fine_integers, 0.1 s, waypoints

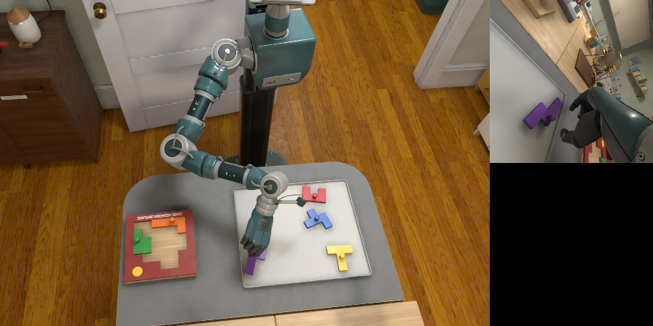R 604 -203 79, -3 -36 -93, 97 -25 6, 25, tips 15 19 124, 15 75 126, 7 44 74, -10 41 66, -22 39 60. Base. Camera 1024 -353 1260, -51 14 -85, 23 97 3
60381,-20251,7937,22605,17292,-3649,2530,1506,1892,12425,1544,7484,12574,655,4361,7396,-1012,4057,6583,-2175,3887,5964,0,0,0

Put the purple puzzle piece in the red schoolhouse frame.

60899,-19409,6260,22563,17311,-3569,2574,1514,1849,12421,1547,7463,12572,656,4363,7407,-1016,4064,6509,-2150,3884,5972,-27,-32,-6
